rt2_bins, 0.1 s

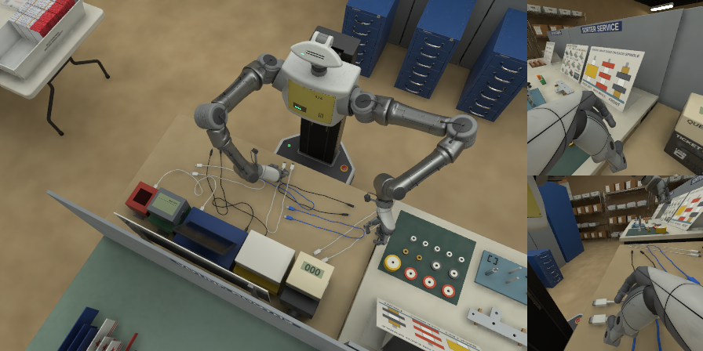R 351 -34 41, -64 5 -76, 8 100 0, 13, tips 16 30 122, 18 72 124, 7 47 80, -11 43 71. L 550 466 223, 46 -27 -85, -50 -87 1, 15, tips 16 -29 122, 18 -73 124, 7 -47 80, -11 -44 71. Base. Camera 1134 374 1838, -36 -24 -90, -45 89 -5

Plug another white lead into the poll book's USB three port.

0 127 127 127 128 128 128 223 128 128 128 128 128 128 128 128 128 128 128 128 128 128 128 128 128 128 218 128 128 128 128 128 128 128 128 128 128 128 128 128 128 128
